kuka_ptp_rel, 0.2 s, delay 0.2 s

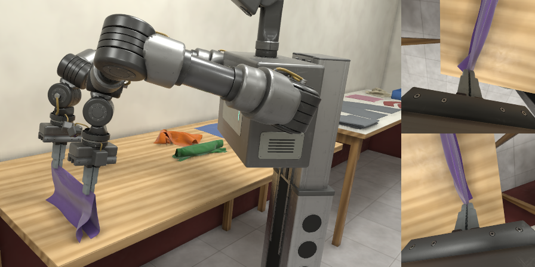R joints 106 2 -124 71 -56 20 -139, 637 -61 922, 12 8 -99, 84 52 15, 2. L joints 109 11 -116 103 -69 6 122, 526 116 922, 13 8 -99, -84 -53 -15, 2. Torso joints 702. Base. Camera 413 1016 1346, -18 -94 -28, -98 16 7

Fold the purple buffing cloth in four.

R: PTP_REL {A1 -0.59, A2 2.50, A3 0.42, A4 5.31, A5 1.65, A6 -5.39, A7 1.92}
R: GRIP(0.0)
L: PTP_REL {A1 -0.83, A2 -1.98, A3 -0.43, A4 2.00, A5 -0.86, A6 -3.30, A7 3.86}
L: GRIP(0.2)
